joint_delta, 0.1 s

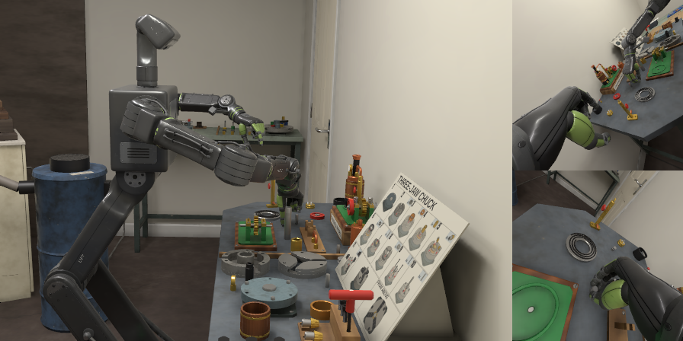R joints 72 35 -91 97 84 -45 -17, 456 -28 22, 0 0 -100, 25 97 0, 7, tips 15 37 125, 23 59 126, 6 58 126, -10 41 60, -21 40 54. L joints 96 106 -98 121 133 -42 -54, 366 334 205, 27 -31 -91, -61 68 -41, 35, tips 15 -13 125, 15 -81 126, 6 -43 74, -10 -40 66, -21 -39 60. Torso joints 449. Base. Camera 305 -1729 546, 3 98 -21, 100 -3 3

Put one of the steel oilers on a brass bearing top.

R521527514536514477509493t500506498i499497499m500496498r500500500l501500500 L500500500501500500500499t500500500i500500500m500500500r500500500l500500500 B500500500
